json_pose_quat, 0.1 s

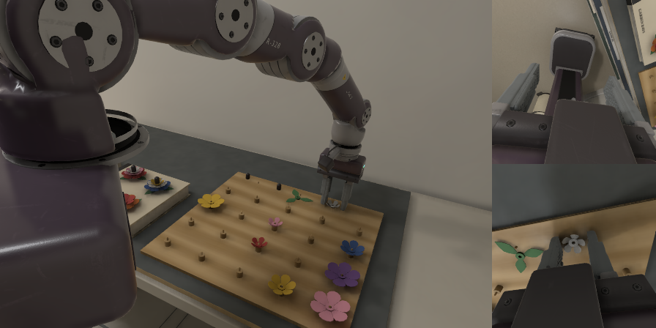R 261 -696 37, 0 1 -100, -78 -62 -1, 38. L 349 29 276, 0 0 -100, 0 -100 0, 94. Base. Camera -285 -218 469, 82 -36 -44, -39 -92 4
{"right": {"position": [0.261, -0.696, 0.037], "rotation": [0.006, -0.900, 0.436, 0.001], "gripper": 0.038}, "left": {"position": [0.349, 0.029, 0.276], "rotation": [0.001, -1.000, 0.000, 0.000], "gripper": 0.094}, "base": [0.000, 0.000, 0.000]}

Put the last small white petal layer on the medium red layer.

{"right": {"position": [0.261, -0.695, 0.036], "gripper": 0.033}, "left": {"rotation": [0.000, -1.000, 0.000, 0.000]}}
